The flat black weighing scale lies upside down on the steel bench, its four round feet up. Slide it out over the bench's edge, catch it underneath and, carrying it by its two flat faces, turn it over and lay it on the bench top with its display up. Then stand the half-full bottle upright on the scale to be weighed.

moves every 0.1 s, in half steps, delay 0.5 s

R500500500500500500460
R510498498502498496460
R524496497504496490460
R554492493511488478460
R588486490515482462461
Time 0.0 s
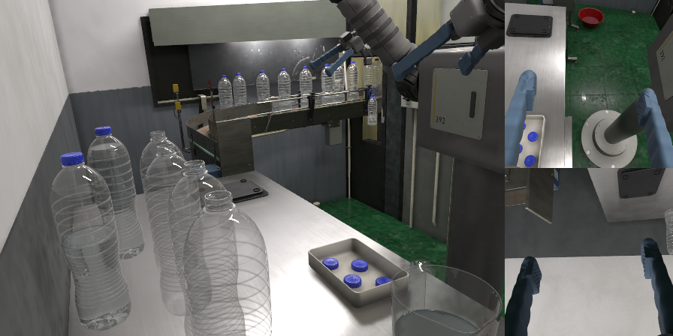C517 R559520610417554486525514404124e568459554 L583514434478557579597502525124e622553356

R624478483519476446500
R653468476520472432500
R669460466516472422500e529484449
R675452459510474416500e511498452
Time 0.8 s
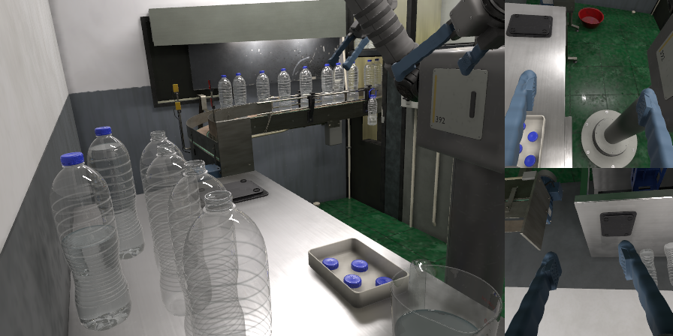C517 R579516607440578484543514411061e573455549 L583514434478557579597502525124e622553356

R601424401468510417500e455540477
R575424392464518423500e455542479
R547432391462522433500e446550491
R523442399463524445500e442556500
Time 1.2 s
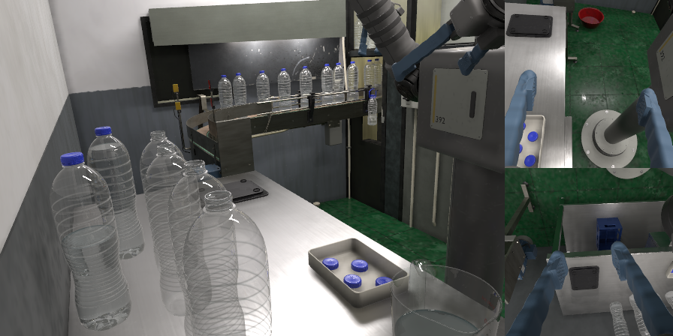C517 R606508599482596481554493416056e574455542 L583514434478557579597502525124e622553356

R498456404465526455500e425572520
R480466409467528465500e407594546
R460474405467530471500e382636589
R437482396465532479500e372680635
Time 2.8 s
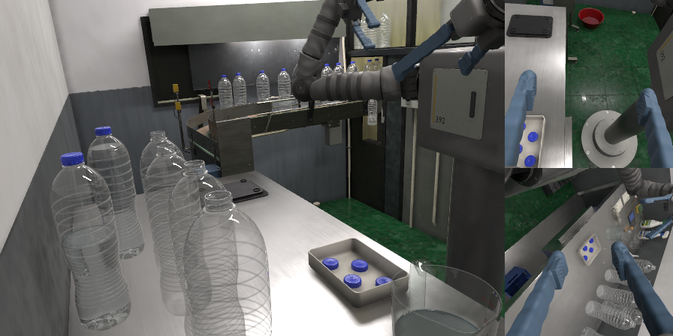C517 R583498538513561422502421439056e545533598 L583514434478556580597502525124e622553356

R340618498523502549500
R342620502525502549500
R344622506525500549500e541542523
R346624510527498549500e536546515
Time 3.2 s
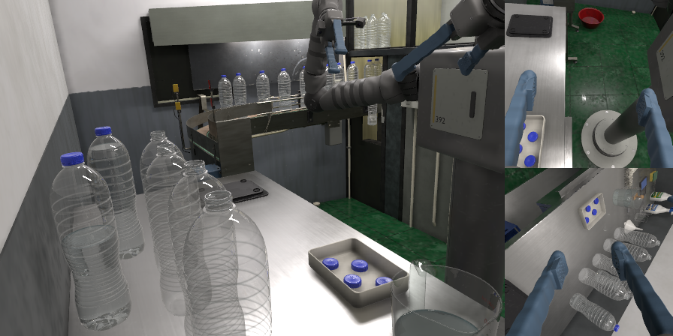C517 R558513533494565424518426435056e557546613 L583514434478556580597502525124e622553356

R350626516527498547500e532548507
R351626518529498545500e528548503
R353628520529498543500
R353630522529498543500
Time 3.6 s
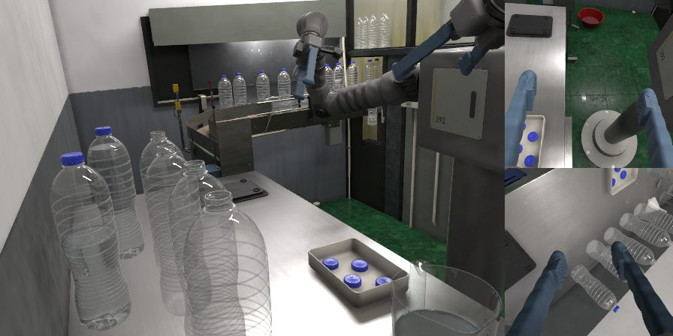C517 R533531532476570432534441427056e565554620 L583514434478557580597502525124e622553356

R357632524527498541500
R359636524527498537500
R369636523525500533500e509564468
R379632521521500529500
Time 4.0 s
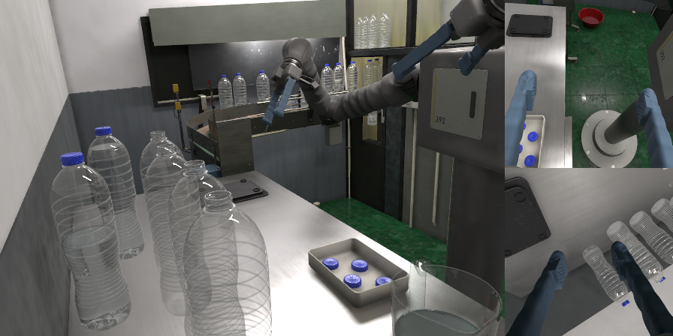C517 R509550534460571441548461421056e570561621 L583514434478557580597502525124e622553356

R402620517517500522500
R424606514514500518500
R448584507
R468560503
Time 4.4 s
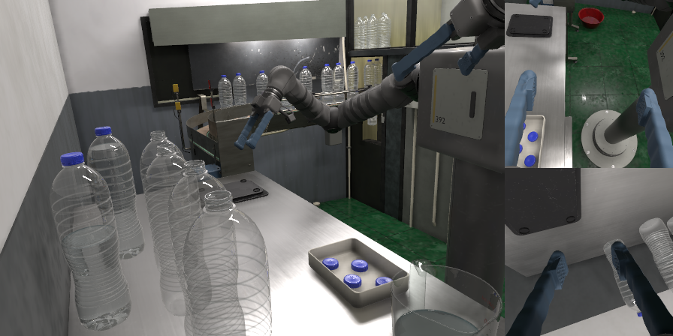C517 R489568537448569449554481418056e573568619 L583514434478557579597502525124e622553356

R482538500
R492518500502502502500
R496508500
hold
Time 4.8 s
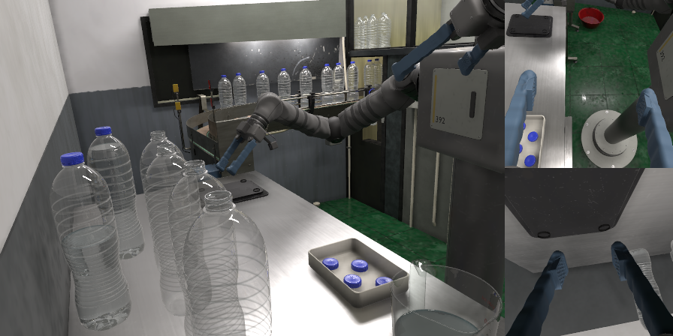C517 R471588540439566456557497418056e573577613 L583514434478557579597502525124e622553356

hold
R500502500
R500506500
R500512500
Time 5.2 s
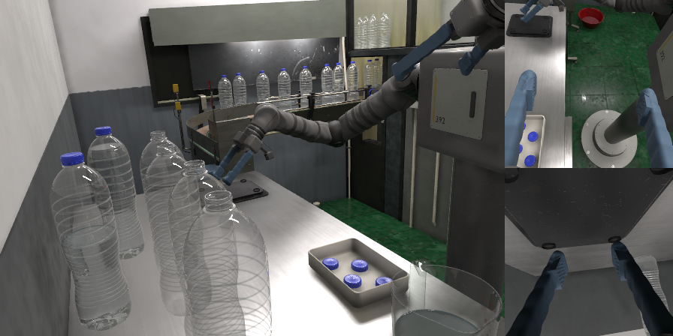C517 R468594540438566457556500417056e574580611 L583514434478557579597502525124e622553356

R500522500
R502532500
R502538500
R502540500
R502532500
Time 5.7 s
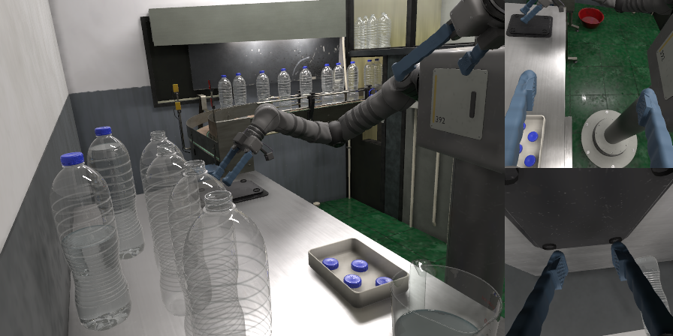C517 R468595540437566458556500417056e574580611 L583514434478557580597502525124e622553356

R506522502
R518514508
R534514515e530506519
R557514526e547504535
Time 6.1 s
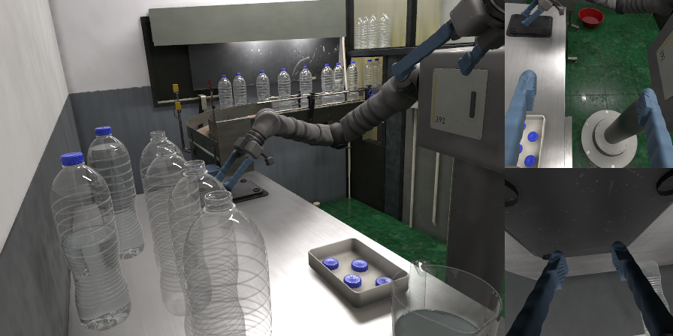C517 R468600540437566458556500417056e575582611 L583514434478557580597502525124e622553356

R573514532
R585514536
R591514538
R591514538
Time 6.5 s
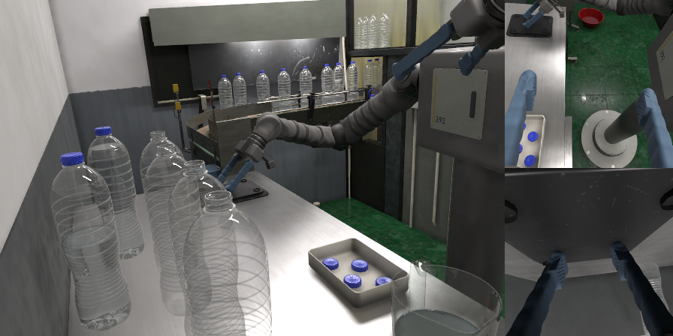C517 R469602540437565458556500417056e577584611 L583514434478557580597502525124e622553356

R591514538
R591514540
R591514538e589482546
R587514536e585484538
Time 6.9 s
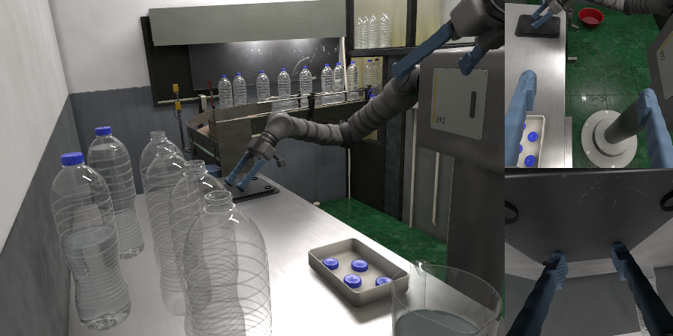C517 R479602545436564458555500417056e585584617 L583514434478556580597502525124e622553356

R577512532e577488528
R559512526
R544512517
R526512511
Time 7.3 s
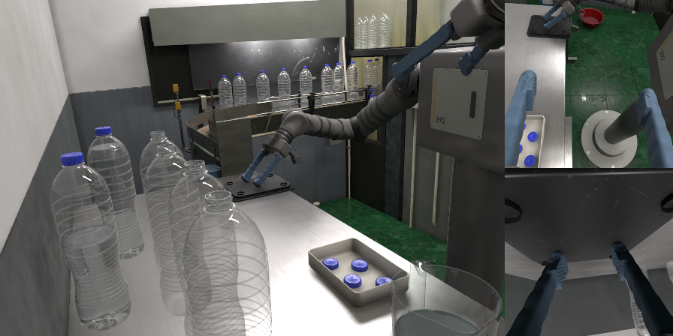C517 R493602551436564458555500417056e598580626 L583514434478556580597502525124e622553356

hold
hold
hold
hold
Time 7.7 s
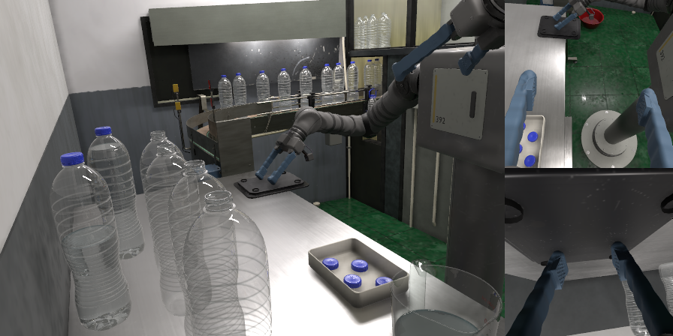C517 R503602555436564457556500417056e610579631 L583514434478556580597502525124e622553356

hold
R504498500
R506484502498502496500
R516468506490508498500
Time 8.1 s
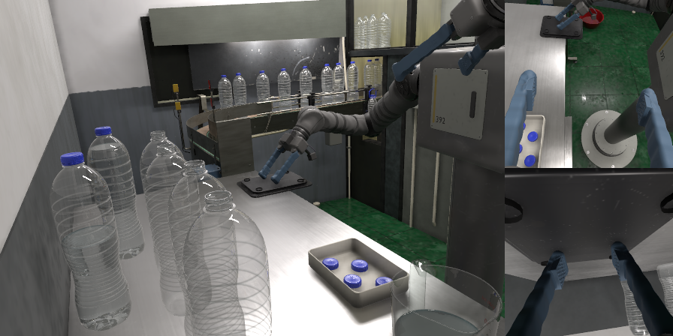C517 R506602557437565457556500417056e613578632 L583514434478557580597502525124e622553356

R528452511480514497500
R550452519464522497500
R565460528450528495500
R579472534436528490500
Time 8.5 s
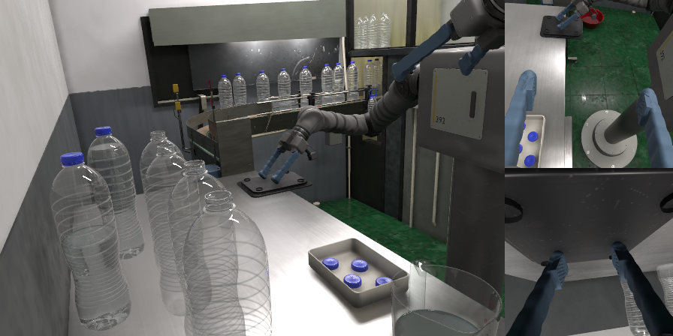C517 R506602557437565458556500417056e613578632 L583514434478557580597502525124e622553356

R587480538426526488500
R589484540420526486500
R589486540418528486500
R587490540418530484500
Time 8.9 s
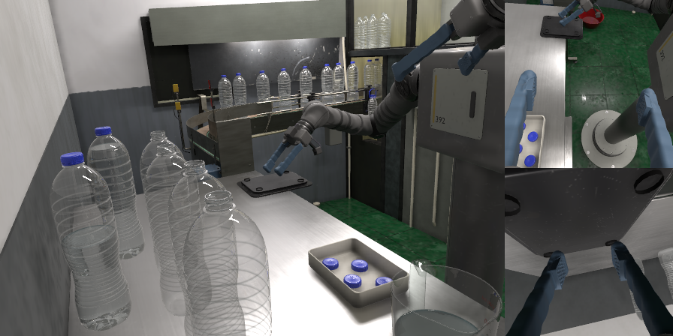C517 R511595558435561455549489414056e618580632 L583514434478557580597502525124e622553356

R581496538418532484500
R573508534420534484500
R561520530420536486500
R547536525422540488500
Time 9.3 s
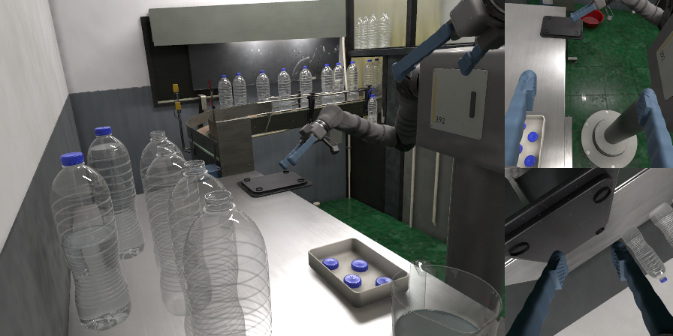C517 R524592564431545444535452419056e642592621 L583514434478556580597502525124e622553356

R535550521422540490500e561532322
R524558513428538492500e536528331
R510558506436532492500e516522354
R488550496452524495500
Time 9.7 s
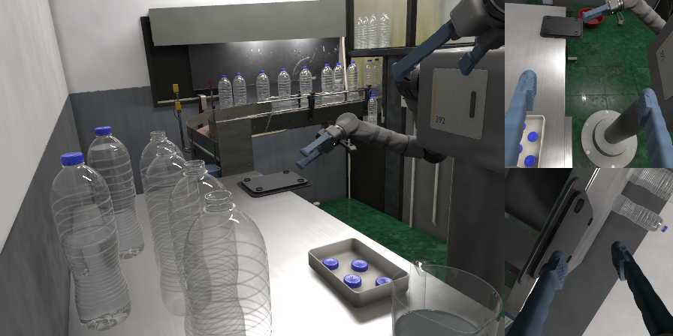C517 R537592570424526441517419443056e663600601 L583514434478557580597502525124e622553356

R468540487466516495500
R447530479478508497500
R433522470486504498500
R421514464
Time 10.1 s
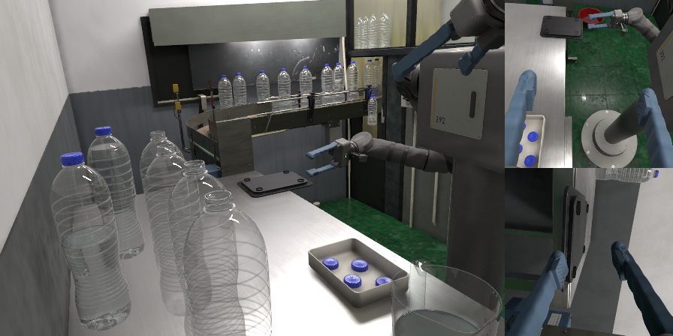C517 R542599573413507451503402479056e674606574 L583514434478557579597502525124e622553356

R413508460
R413502460
R417500464e430528496
R435498470
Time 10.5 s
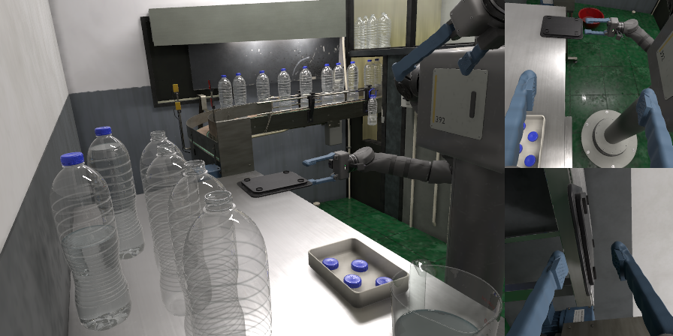C517 R539605572409501458500400497056e672609560 L583514434478557579597502525124e622553356

R455498479500500500460
R474500489502500500460
R488500494500500500460
R494500498500500500460
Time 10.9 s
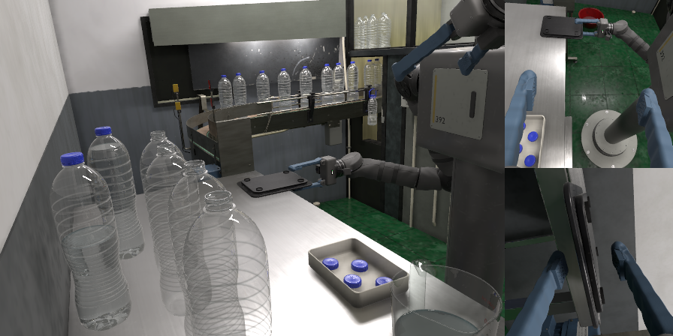C517 R524607565409500459500400501056e662614560 L583514434478557579597502525124e622553356

R498500498500500500465
hold
R500500500
hold
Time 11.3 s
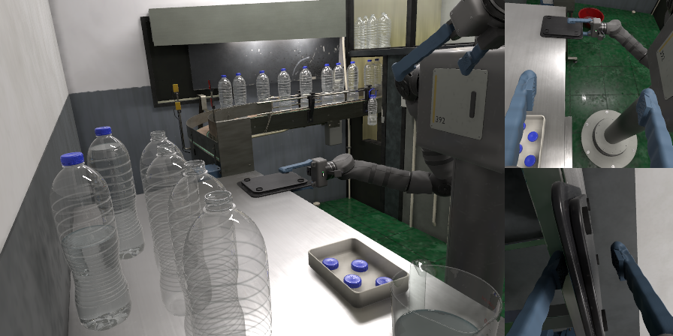C517 R517606562409500459500400500047e654617559 L583514434478557579597502525124e622553356

hold
hold
hold
hold
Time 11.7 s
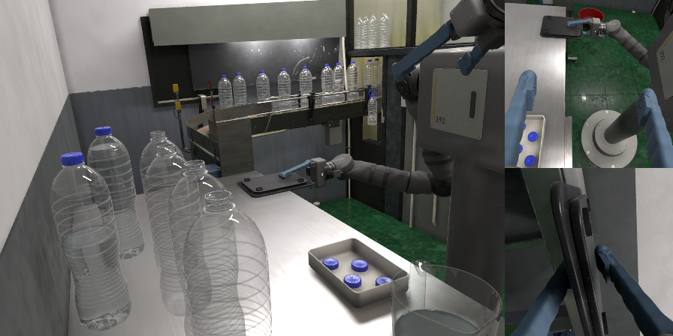C517 R517606562409500459500400500013e654617559 L583514434478557580597502525124e622553356

hold
hold
hold
hold
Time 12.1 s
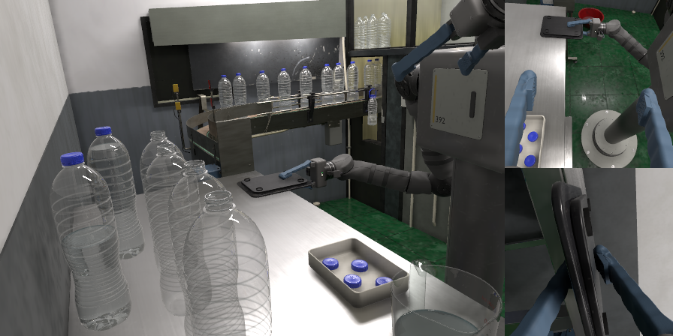C517 R517607562409500459500400500013e654617559 L583514434478557580597502525124e622553356

R500488500502500500500
R500476500506500502500
R500452500514500506500
R498434498522500511500
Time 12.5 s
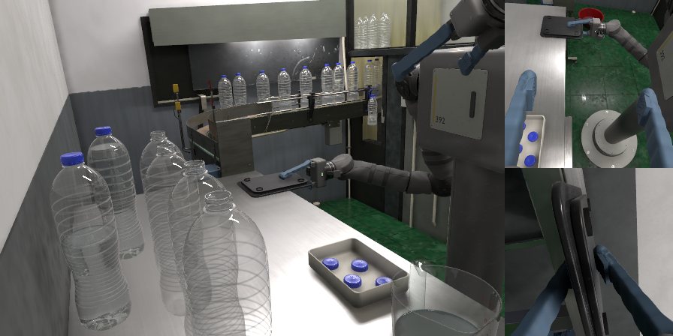C517 R517607562409500459500400500013e654617559 L583514434478557580597502525124e622553356

R490416496537500521500
R480410491555500529500
R470406487575500538500
R464408483589502542500
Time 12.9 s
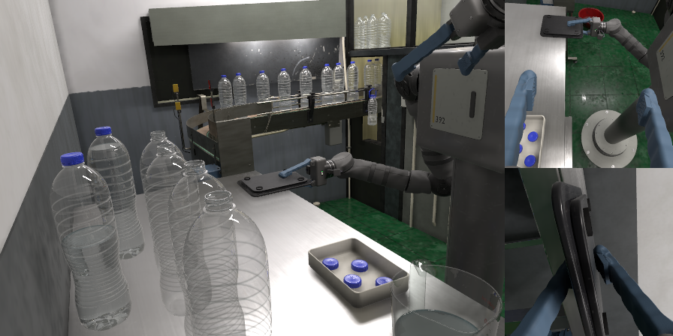C517 R517605562409501459500400498013e654617560 L583514434478557579597502525124e622553356

R464412483597502547500
R466420485601500547500
R474438487603500547500
R482456492603500547500
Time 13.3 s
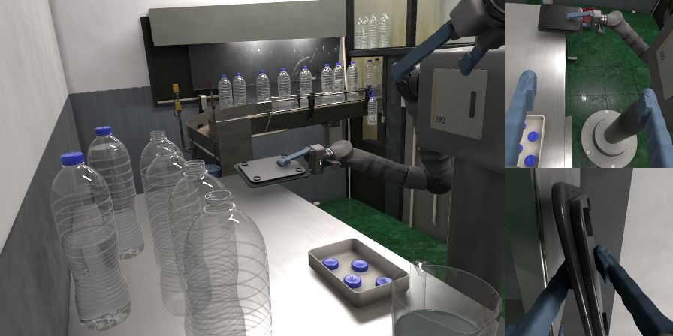C517 R515593561409501459510403477013e652617565 L583514434478557580597502525124e622553356

R490474494603500547500
R496486498603500547500
R498494498603500547500
R500498500603500547500
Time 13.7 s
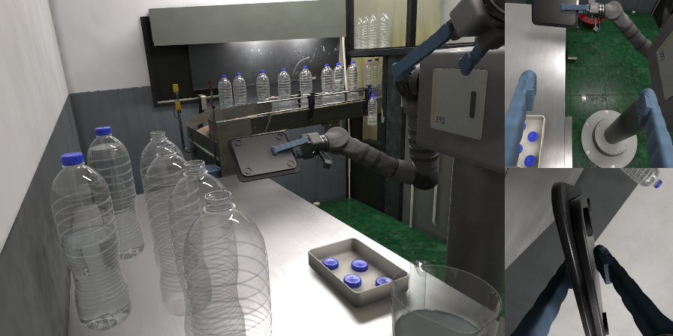C517 R509580559408501460529433432013e645617577 L583514434478557579597502525124e622553356

R504504502603500545500
R508512504603500545500
R514528504603500545500e524448567
R522542509605500545500e537456547
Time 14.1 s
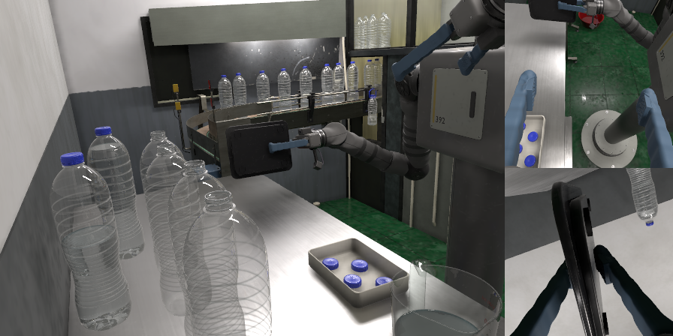C517 R507576558408500461539488409013e642613591 L583514434478557580597502525124e622553356

R528558511605500545500e547462533
R534566515603500545500e551466523
R534570515595500540500e548468519
R530568515585502536500
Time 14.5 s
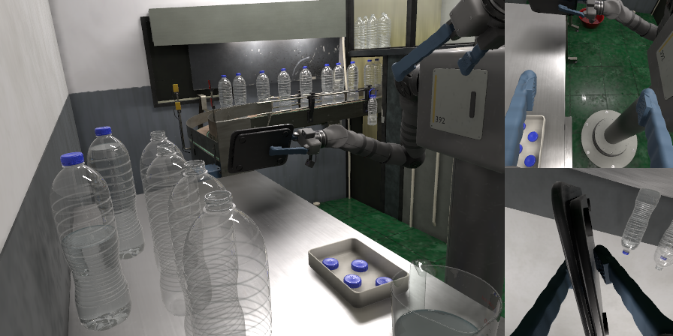C517 R508577558408500461534548419013e643605605 L583514434478557580597502525124e622553356

R524556511567502528500
R518548508550502519500
R512532504530500513500
R508522502518500508500
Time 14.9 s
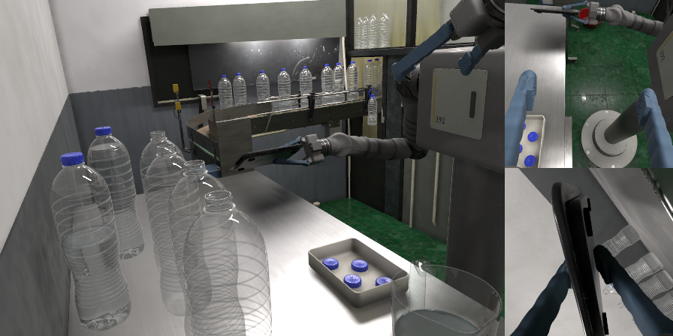C517 R512584560408500461519586453013e650599611 L583514434478557580597502525124e622553356

hold
hold
hold
hold
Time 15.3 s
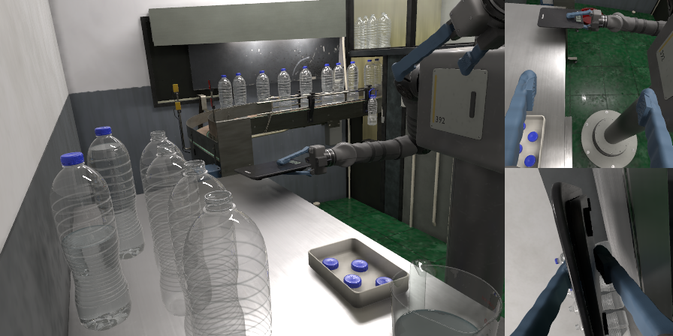C517 R516595562407500462502600494013e655595613 L583514434478557580597502525124e622553356

R500504502
R500510500
R500522500
R500532500
